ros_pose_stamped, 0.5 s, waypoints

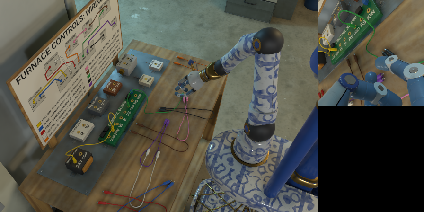R 460 -142 983, 72 27 -64, -60 -22 -76, 24, tips 0 28 102, 13 7 147, -14 8 147. Base. Camera 127 797 2071, 26 -58 -77, -91 -42 1
pose: {position: {x: 0.4600, y: -0.1417, z: 0.9833}, orientation: {x: -0.744, y: 0.518, z: -0.239, w: 0.347}}
gripper: {position: 0.0237}
thumb: {thumb_x: 0.0000, thumb_y: 0.0283, thumb_z: 0.1021}
index: {index_x: 0.0135, index_y: 0.0074, index_z: 0.1465}
middle: {middle_x: -0.0137, middle_y: 0.0080, middle_z: 0.1469}
base: {forward: 0.0000, left: 0.0000, turn_left: 0.000}

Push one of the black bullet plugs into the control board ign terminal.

pose: {position: {x: 0.4602, y: -0.1395, z: 0.8851}, orientation: {x: -0.745, y: 0.517, z: -0.239, w: 0.346}}
gripper: {position: 0.0231}
thumb: {thumb_x: 0.0000, thumb_y: 0.0283, thumb_z: 0.1022}
index: {index_x: 0.0142, index_y: 0.0074, index_z: 0.1469}
middle: {middle_x: -0.0136, middle_y: 0.0080, middle_z: 0.1470}
base: {forward: 0.0000, left: -0.0005, turn_left: 0.000}
